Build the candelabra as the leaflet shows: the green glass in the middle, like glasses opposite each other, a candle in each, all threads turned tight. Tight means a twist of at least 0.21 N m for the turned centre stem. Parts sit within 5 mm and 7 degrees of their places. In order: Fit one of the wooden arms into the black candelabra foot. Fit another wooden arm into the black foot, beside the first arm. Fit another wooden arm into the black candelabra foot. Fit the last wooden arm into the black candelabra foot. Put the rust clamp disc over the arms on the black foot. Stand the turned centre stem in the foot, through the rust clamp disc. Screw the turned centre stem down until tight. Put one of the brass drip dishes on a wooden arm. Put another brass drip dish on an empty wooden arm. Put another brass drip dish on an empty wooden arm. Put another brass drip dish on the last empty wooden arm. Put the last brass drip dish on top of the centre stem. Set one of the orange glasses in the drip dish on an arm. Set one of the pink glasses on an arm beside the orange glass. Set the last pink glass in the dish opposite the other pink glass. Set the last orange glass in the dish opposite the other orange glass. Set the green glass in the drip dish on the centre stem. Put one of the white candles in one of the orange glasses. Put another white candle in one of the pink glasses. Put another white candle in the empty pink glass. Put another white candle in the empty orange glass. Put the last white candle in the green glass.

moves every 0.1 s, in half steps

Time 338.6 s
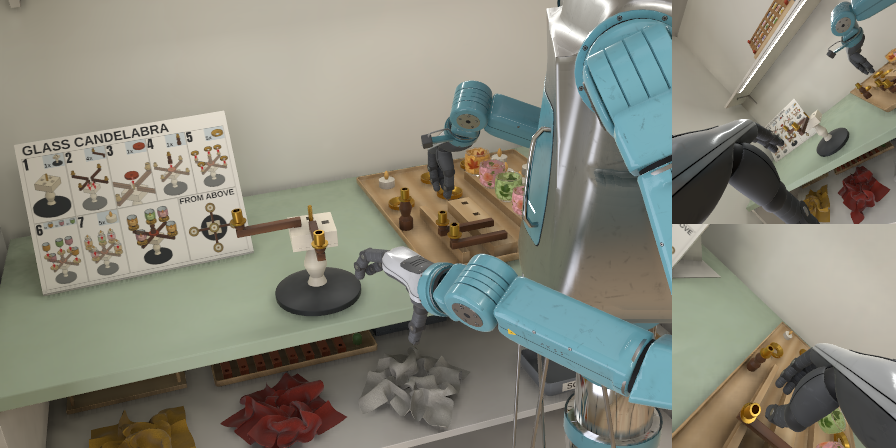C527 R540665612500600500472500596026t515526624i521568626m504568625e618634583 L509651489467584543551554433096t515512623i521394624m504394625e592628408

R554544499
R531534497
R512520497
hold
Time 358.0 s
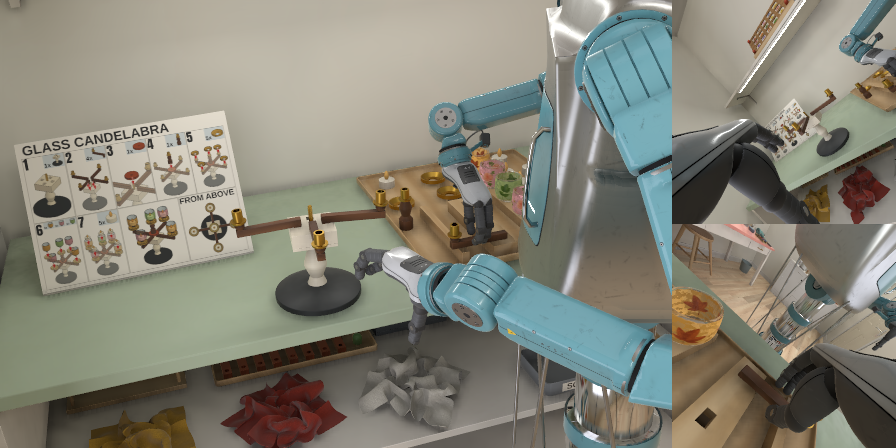C527 R552682597500600500530500405026t515526624i521567626m504567625e608614621 L509651489467584543552554433096t515512623i521394624m504394625e592628408

R500516500t500504500i500494500m500496500
R500508500t500504500m500496500
Rt500504500i500494500m500496500
Rt500504500i500494500m500496500
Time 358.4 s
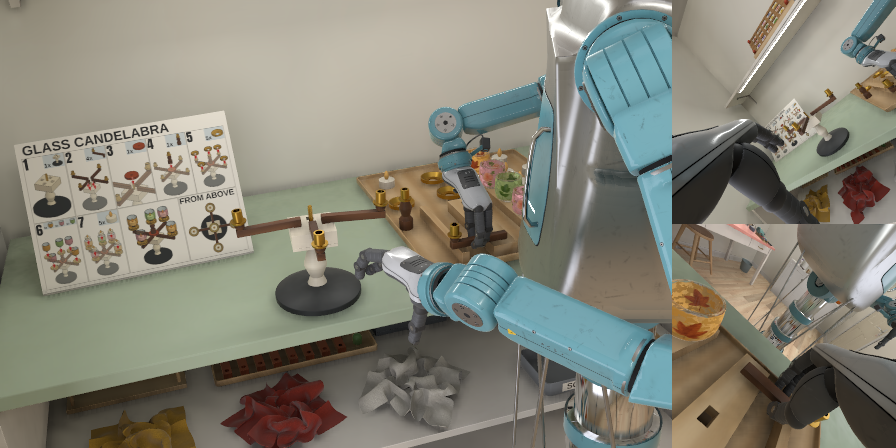C527 R552684597500600500530500405015t515531624i521560626m504562625e607615621 L509651489467584543552554433096t515512623i521394624m504394625e592628408

Rt500504500i500494499m500496500
Rt500504500i500499499m500495500
Rt500499500m500495500
Rm500495500
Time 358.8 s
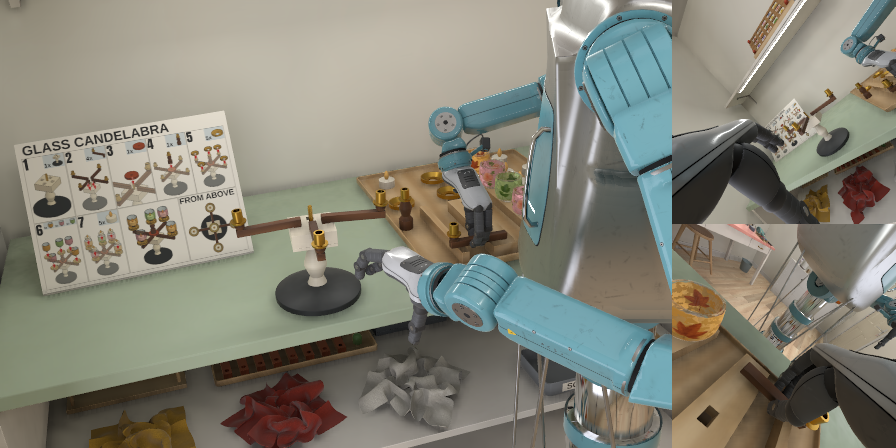C527 R552684597500600500530500405011t515532625i521559625m504558626e608615621 L509651489467584543552554433096t515512623i521394624m504394625e592628408

Rt501510497i500493498m500498499
Rt502522493i499488496m500497497
R500498500t503529489i499484494m500495496
R500484500t503526490m501493496
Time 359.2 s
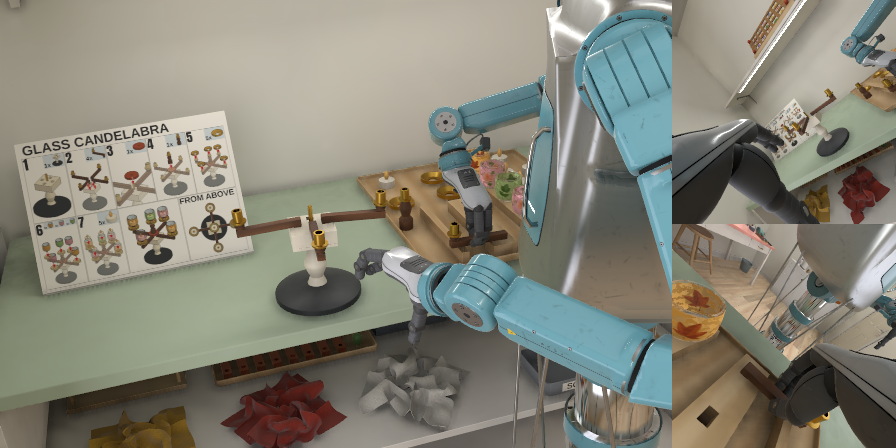C527 R552683597500600500530500405008t515535624i521558625m504558625e608615621 L509651489467584543552554433096t515512623i521394624m504394625e592628408

R498468501t503524490i499482493m501492496
R497460502498504501500
R490458504498510501500
R474458507498520501500
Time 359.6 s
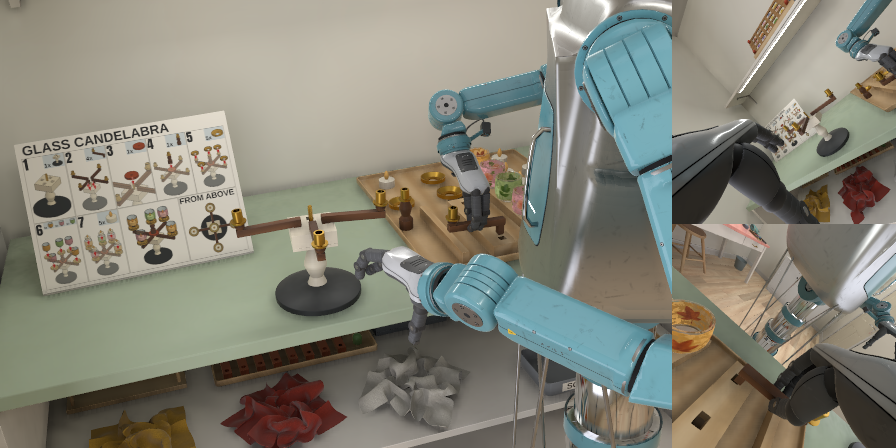C527 R551675598500600499525500403008t515534624i522557625m505558625e609612623 L509651489467584543552554433096t515512623i521394624m504394625e592628408

R457458510497530502500e494504499
R446460512495536503500
R445462511494536501500
R441464508494536501500
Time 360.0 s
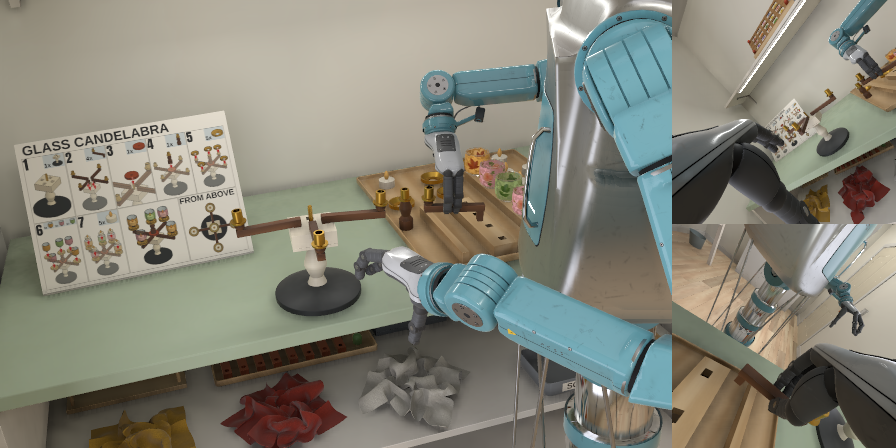C527 R539666600498600496499496400008t515534624i522557625m505558625e607613623 L509651489467584543552554433096t515512623i521394624m504394625e592628408

R439466508495538503500
R440466507495538503500
R441466504494536501500
R440468502494536501500
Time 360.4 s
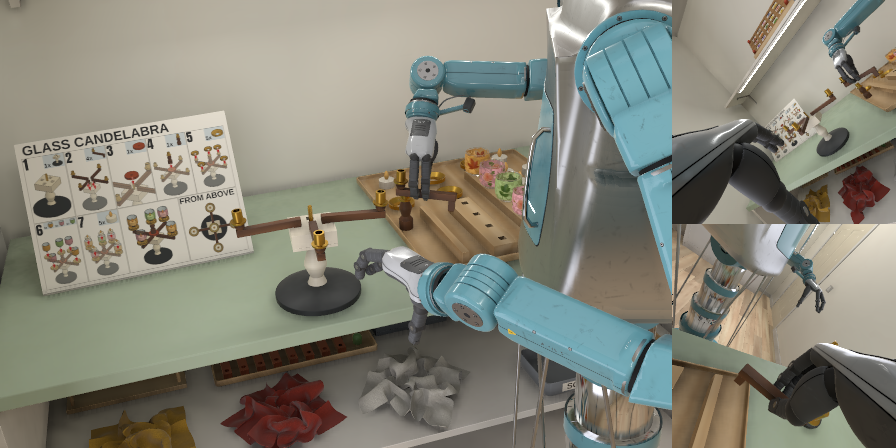C527 R526659601495600493472492405008t515534624i522557625m505558625e602614622 L509651489467584543552554433096t515512623i521394624m504394625e592628408

R439470501494536501500
R438470499492536503500
R440470498493536500500
R439470496493536500500
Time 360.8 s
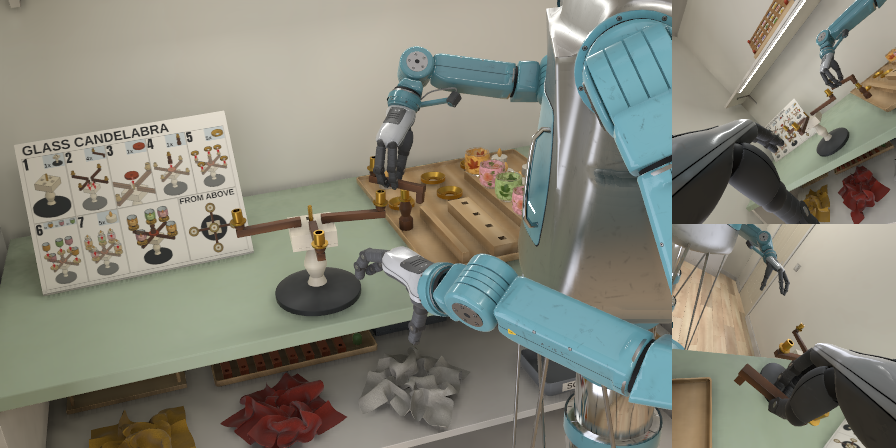C527 R512652601493599489447487416008t515534624i522557625m505558625e596616621 L509651489467584543552554433096t515512623i521394624m504394625e592628408

R437472494493536500500
R438474492493536500500
R438474492493536500500
R436476488493536500500
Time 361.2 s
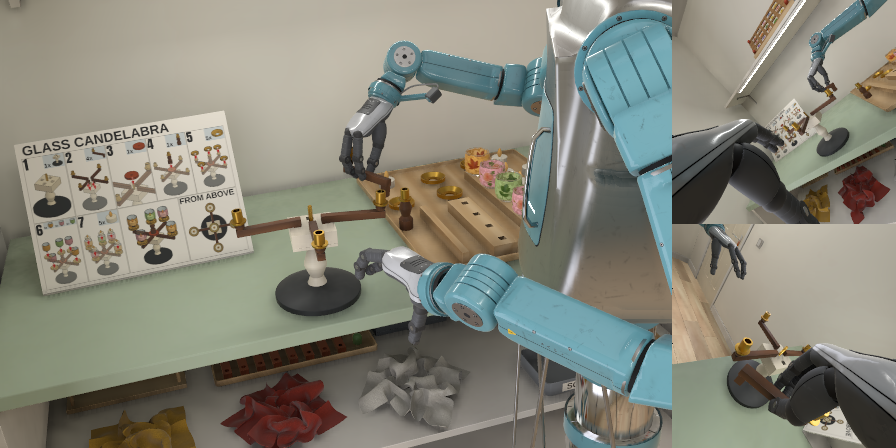C527 R498646599490598486426483435008t515534624i522557625m505558625e589618619 L509651489467584543552554433096t515512623i521394624m504394625e592628408

R438478487493536500500
R437480485490536499500
R437484483490536499500
R435490479492536498500
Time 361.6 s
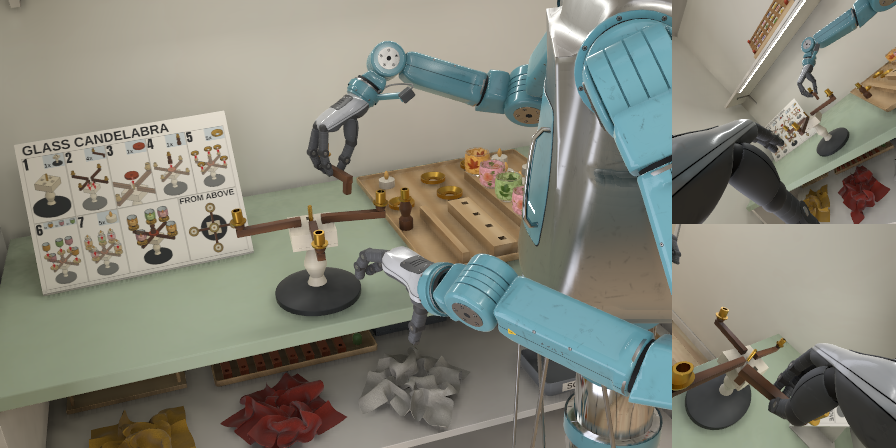C527 R484643595487598482411481458008t515534624i522557625m505558625e580620615 L509651489467584543552554433096t515512623i521394624m504394625e592628408

R437498475492534498500
R446512477492532498500
R455524481492530498500t504524491i498482492
R471532488494520499500
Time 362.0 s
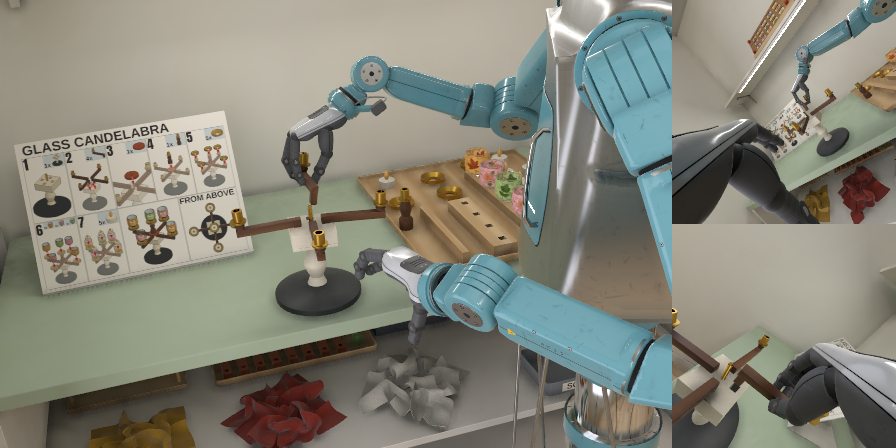C527 R474645591485597480404481479008t515534624i523557625m505558625e572624608 L509651489467584543552554433096t515512623i521394624m504394625e592628408

R486534492497510499500
R496522498
R500508500500502500500t505526490m500492497
hold
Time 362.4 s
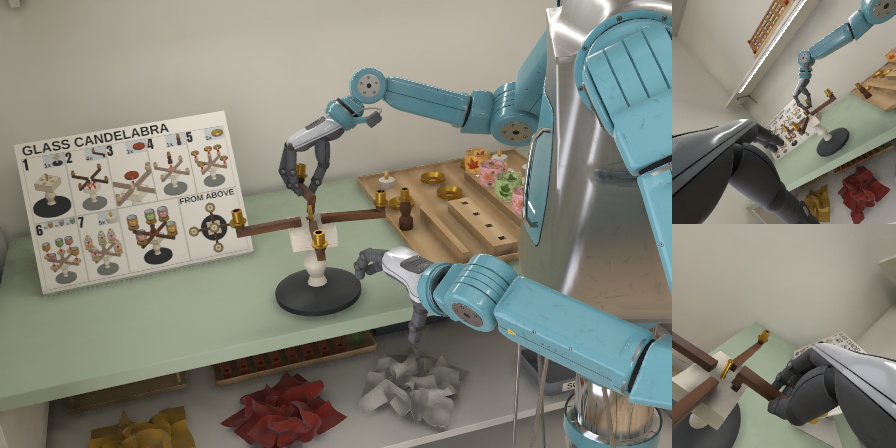C527 R472650590485597479403481484008t515533624i525556625m505558625e572625606 L509651489467584543552554433096t515512623i521394624m504394625e592628408

hold
hold
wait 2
R501506502500510500500e505510485
R503514501501520497500
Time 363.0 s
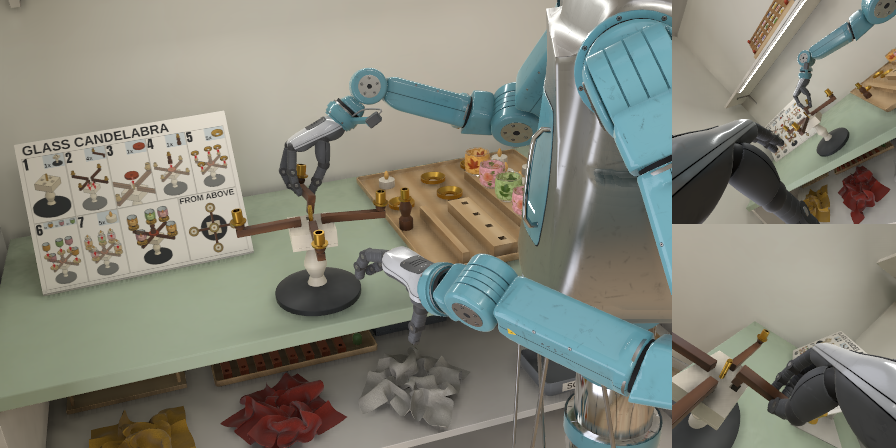C527 R472650591484597480403481487008t516533624i525556625m505558625e572626604 L509651489467584543552554433096t515512623i521394624m504394625e592628408

R502516499501516497500
R501512502
R502508503t506526489i495483491m500492496
R504502507
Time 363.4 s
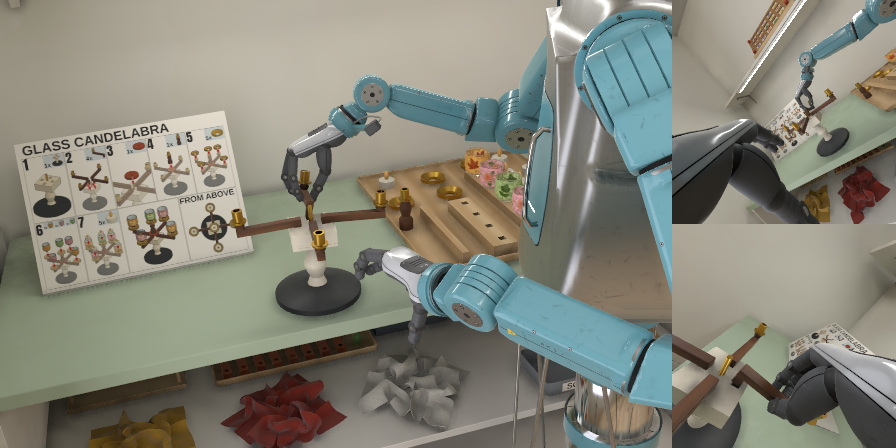C527 R473653591484597481402482493008t516533624i523556625m505558625e574628602 L509651489467584543552554433096t515512623i521394624m504394625e592628408

R505498508503500498500
R506498506510500496500t505525490i500483493m500494497
R502494499517500494500
R497492492524500492500
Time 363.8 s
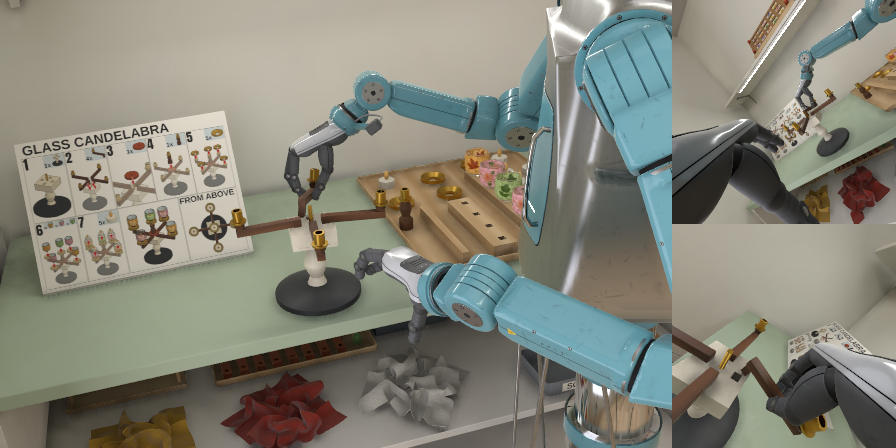C527 R474652592486598488401485492007t519534624i520558625m504556624e573627603 L509651489467584543552554433096t515512623i521394624m504394625e592628408

R495494489523500488500t501524490i500481492m500496498
R493496488522500486500
R493500488518502487500
R494504490511502488500
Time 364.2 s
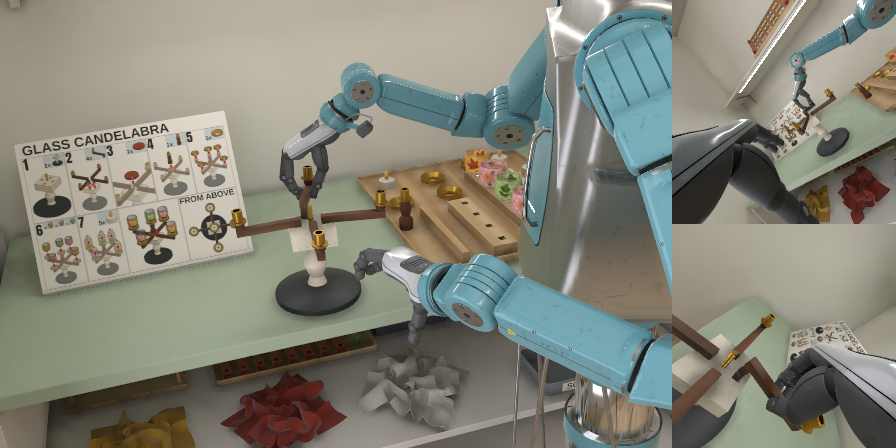C527 R473652590495600503400496491008t518534624i522557625m504557624e567625602 L509651489467584543552554433096t515512623i521394624m504394625e592628408

R496502493507500493500
hold
hold
R500492500t501524490i497481491m501494497
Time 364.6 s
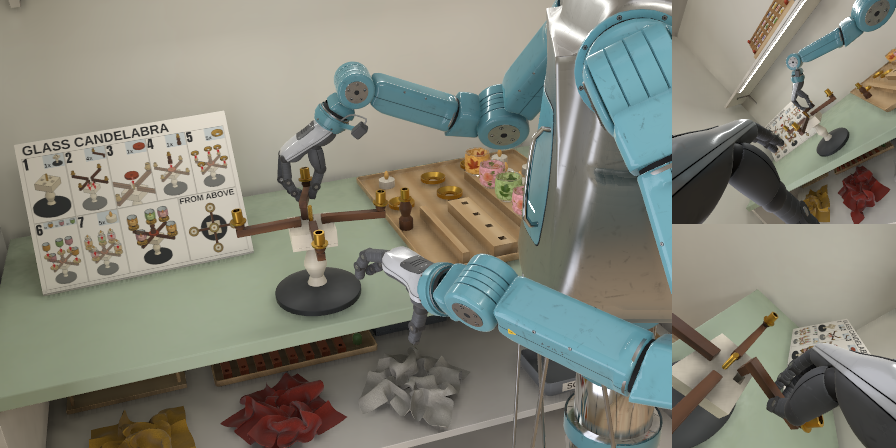C527 R472652590498600506400499491008t518534624i523557625m504557625e564625601 L509651489467584543552554433096t515512623i521394624m504394625e592628408

R500484500500498500500
R501486502499496503500
R501494502500496507500t502524490i502482492m500495498
R501498502498494508500
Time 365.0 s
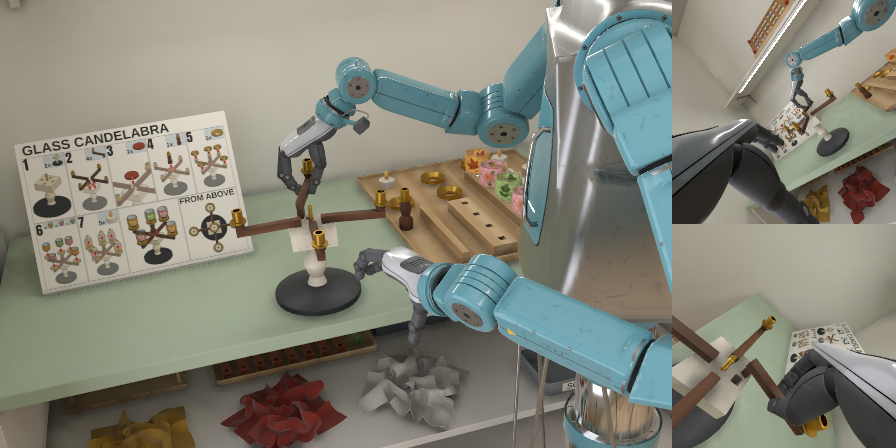C527 R472649590496600506401497489007t516534624i518557625m505556624e565625602 L509651489467584543552554433096t515512623i521394624m504394625e592628408

R501498502498494508500
R501498502498492508500
R500498500496492509500
R501500502496492509500
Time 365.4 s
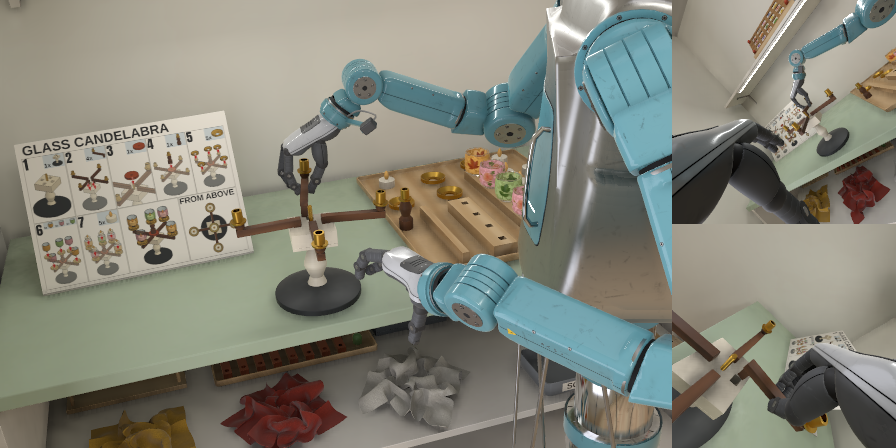C527 R472649590489599504402490484008t516534624i520557625m504557624e568625603 L509651489467584543552554433096t515512623i521394624m504394625e592628408

R503500501498492508500t501524490i500481492
R501498502499492510500
R501500502499492510500
R501500502498494508500
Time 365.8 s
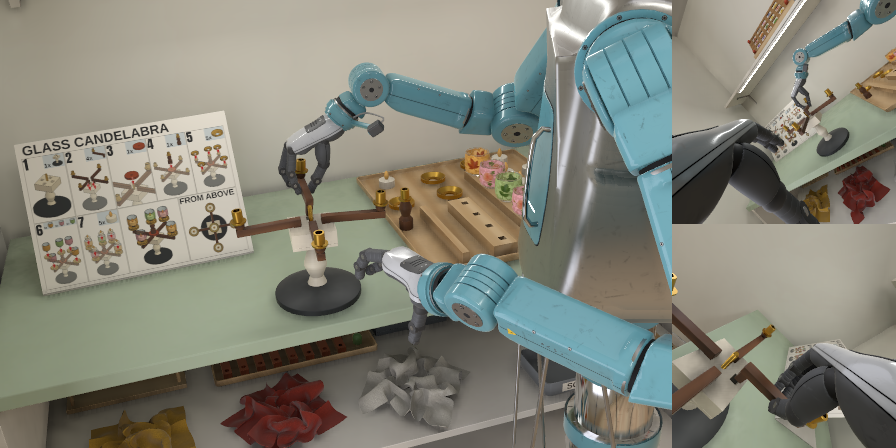C527 R472649590483599502404484479008t515534624i521557625m504558625e572626605 L509651489467584543552554433096t515512623i521394624m504394625e592628408

R503500501499494506500
hold
R500500500
hold
hold
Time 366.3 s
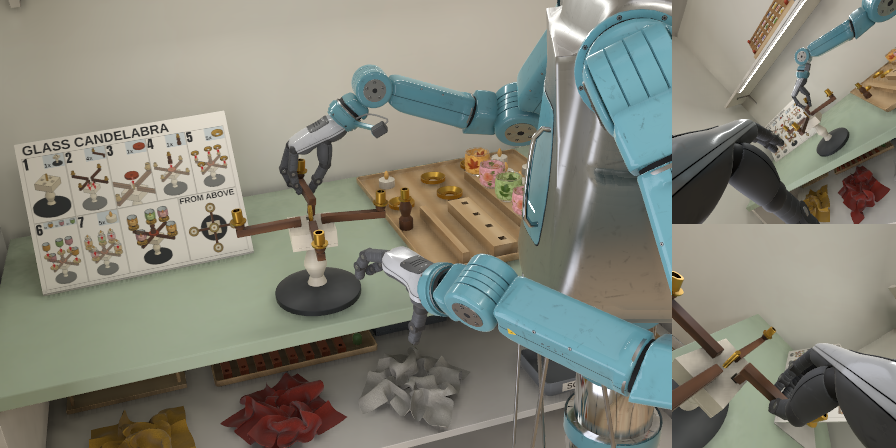C527 R472649590480598501405480476008t514534624i521556625m504558625e573626605 L509651489467584543552554433096t515512623i521394624m504394625e592628408

hold
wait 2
R500506500490506504500
R501512502482510504500
R502514503478512502500
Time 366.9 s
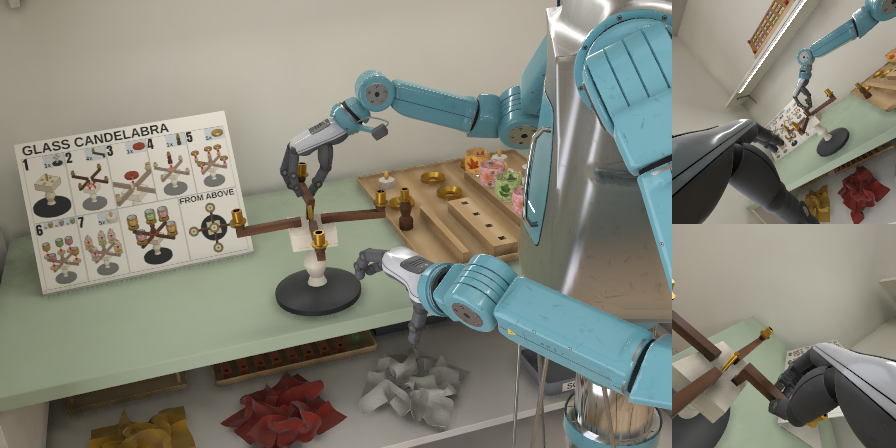C527 R472651590478597493404477482008t514534624i521556625m504558625e575627604 L509651489467584543552554433096t515512623i521394624m504394625e592628408

R501514502479512501500t504525490
R500512500487508501500
R501510502
R503504505500500500500
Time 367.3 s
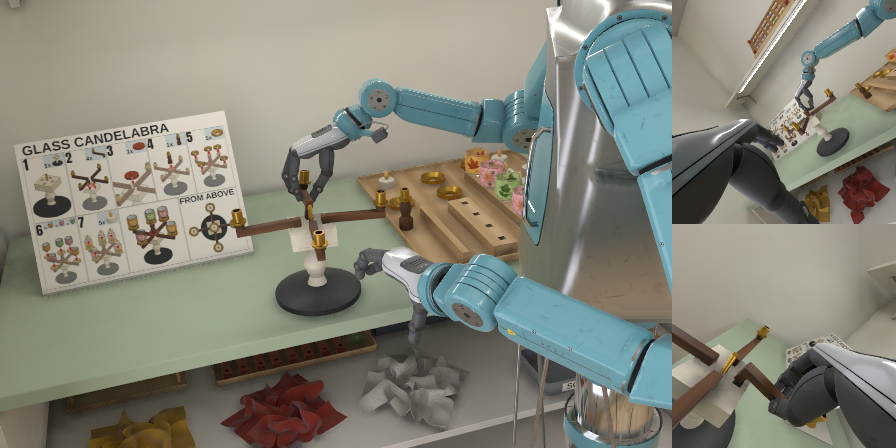C527 R472653590477596486404475489008t515534624i521556625m504558625e577628603 L509651489467584543552554433096t515512623i521394624m504394625e592628408

R504502507
R504500507506500499500
R504498507510500496500
R503494501516500495500
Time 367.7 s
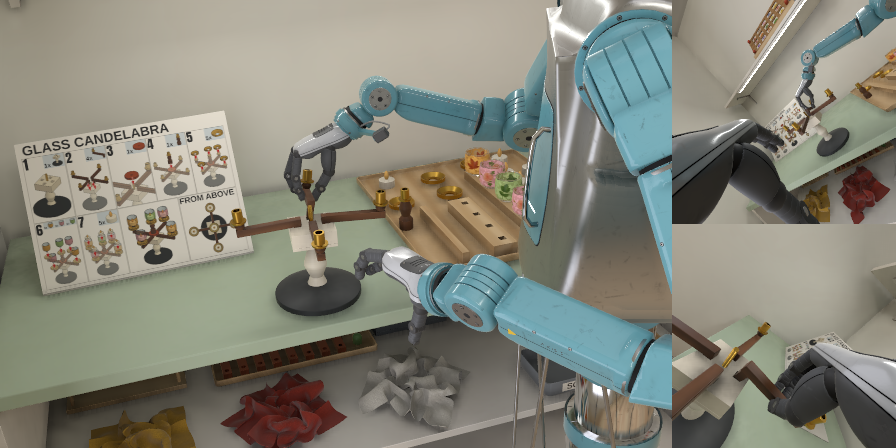C527 R474653591478597491403477487008t516534624i521557625m504558625e577628604 L509651489467584543552554433096t515512623i521394624m504394625e592628408

R499492494522500491500
R494494490523500488500
R493498488522502486500
R494502490518502487500
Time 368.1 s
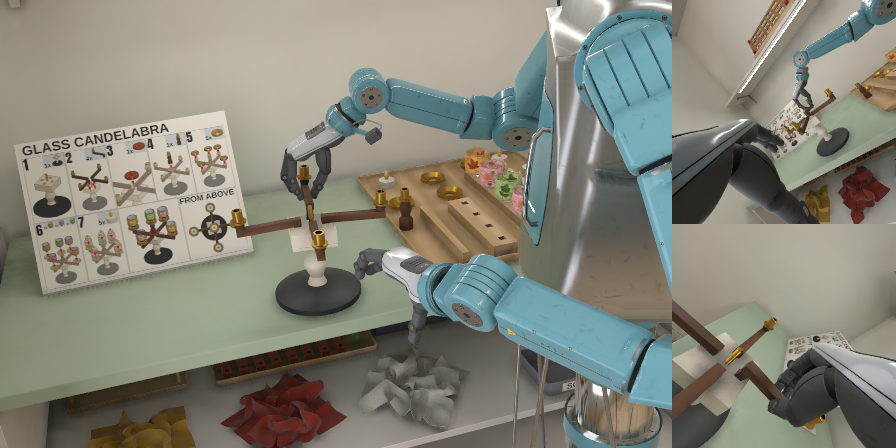C527 R473652590487599507402488485008t515534624i521556625m504558625e571627603 L509651489467584543552554433096t515512623i521394624m504394625e592628408

R494502490514500489500
hold
R498500497503500498500
hold
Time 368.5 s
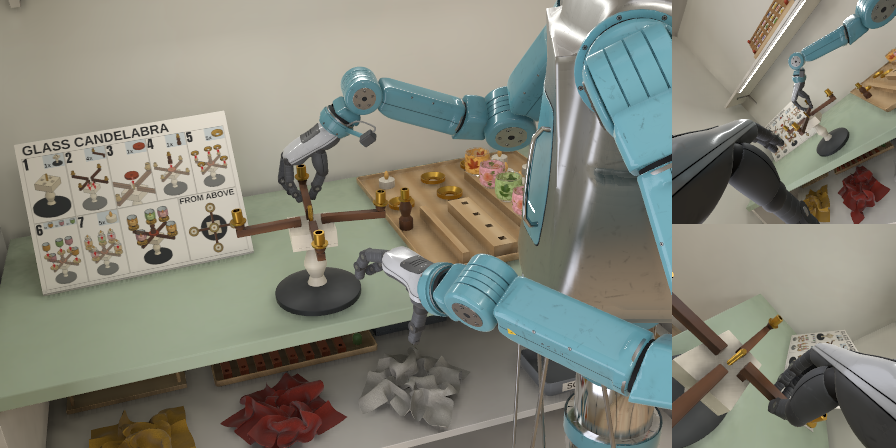C527 R472652589491599513401493485008t515534624i521556625m504558625e567626601 L509651489467584543552554433096t515512623i521394624m504394625e592628408

hold
hold
R498502501500498500500
R499506498502498499500
R499508498
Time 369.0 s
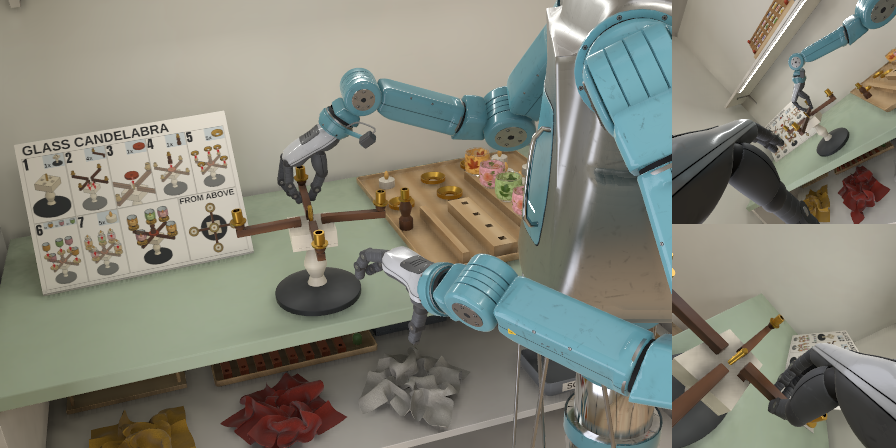C527 R472653589492599513401494484008t515534624i521556625m504558625e567626601 L509651489467584543552554433096t515512623i521394624m504394625e592628408

R500508500
R500510500497500499500
R499510503494500499500
hold
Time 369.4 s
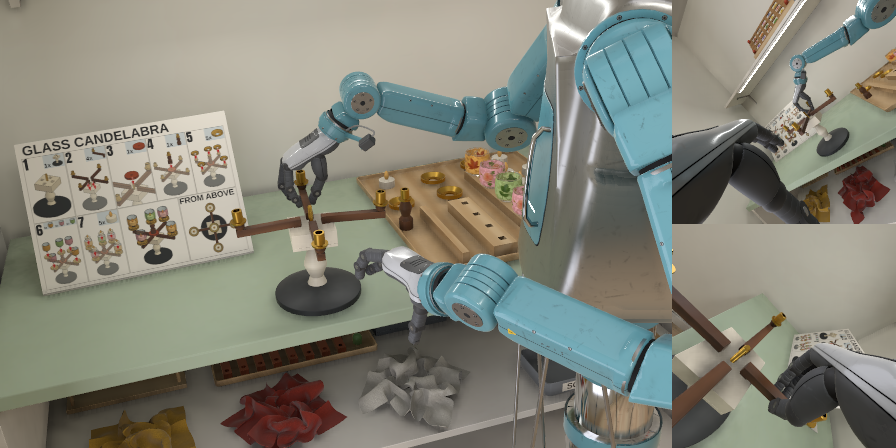C527 R472655589492599511401494484008t515534624i521556625m504558625e567626601 L509651489467584543552554433096t515512623i521394624m504394625e592628408

hold
R500500500
hold
Rt503519494i499486494m500495498
Rt501506498i499495498m500498499
Rt500499500i500501500m500501500
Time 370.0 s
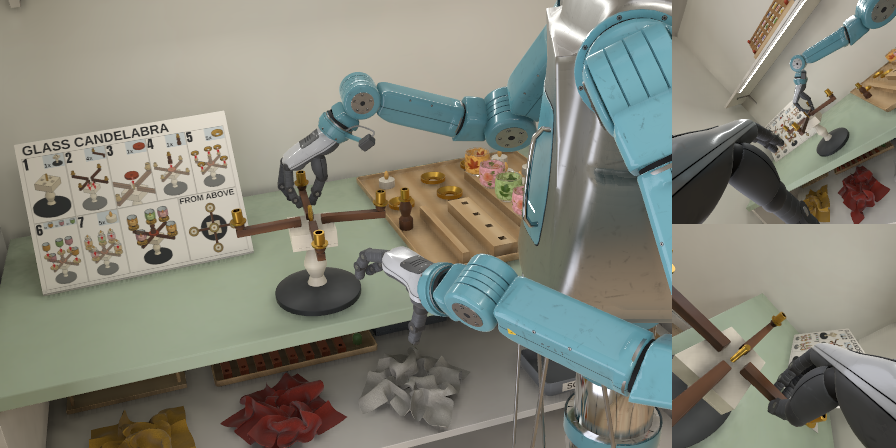C527 R472655589492599511401494484009t515533624i522556625m504558625e567626601 L509651489467584543552554433096t515512623i521394624m504394625e592628408

Ri500502500m500502500
Rt500499500i500502500m500502500
Rt500498500i500502500m500502500
Rt500495500i500506500m500505500
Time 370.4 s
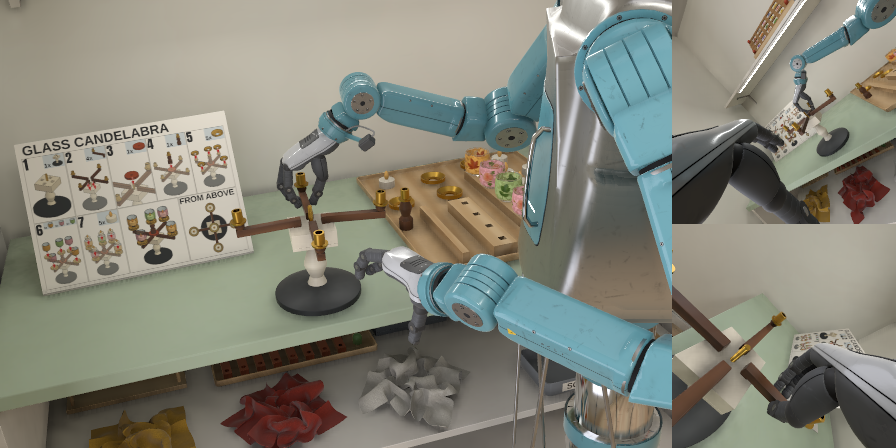C527 R472655589492599511401494484014t515531624i521559625m504560625e567626601 L509651489467584543552554433096t515512623i521394624m504394625e592628408

Rt500494500i500508500m500507500
Rt500496500
hold
R500498500
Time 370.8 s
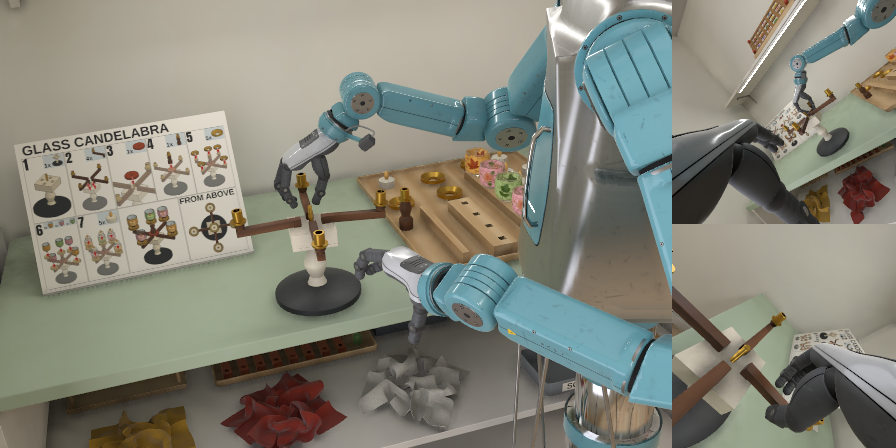C527 R472655589492599511401494484026t515526624i521567625m504567625e567626601 L509651489467584543552554433096t515512623i521394624m504394625e592628408

R500484500
R500470500
R500466500
R500470500
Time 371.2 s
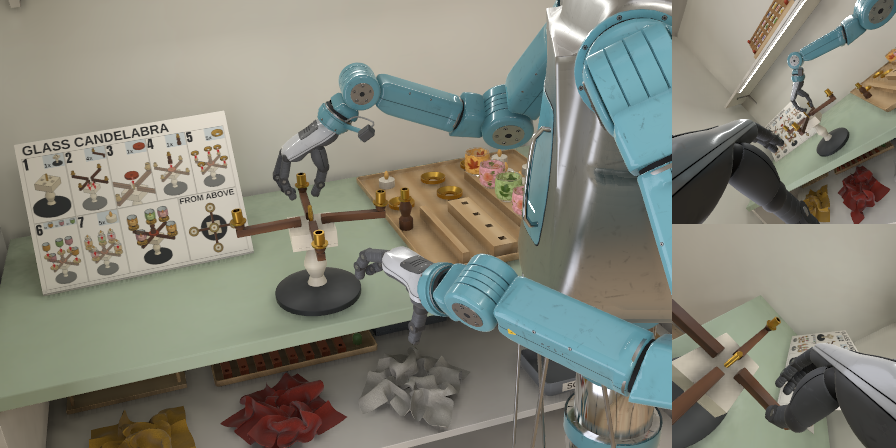C527 R472651589492599511401494484026t515526624i521567625m504567625e566625602 L509651489467584543552554433096t515512623i521394624m504394625e592628408

R500482500
hold
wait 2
Ri499502501
Rt500491502i498512503m500493496
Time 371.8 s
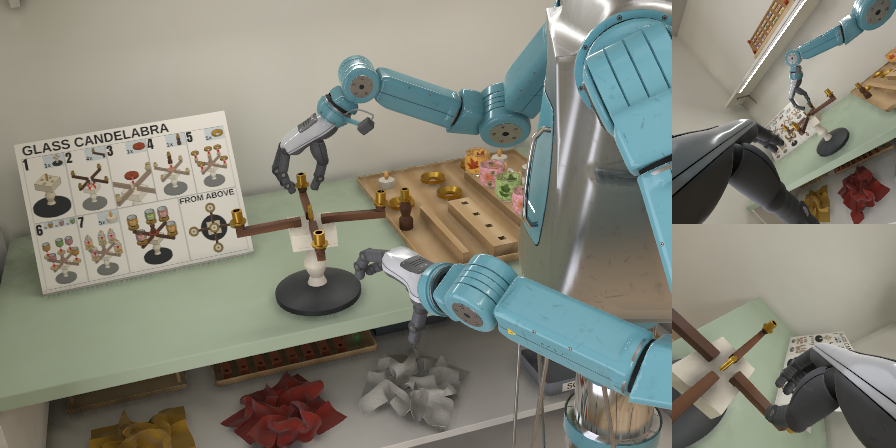C527 R472647589492599511401494484027t515526624i521567625m504567625e565625602 L509651489467584543552554433096t515512623i521394624m504394625e592628408

Rt500478502i497525502m501481478
Rt501469499i496530498m501479463
Rt501472497i498525496m500488461
Ri498515496m501496474
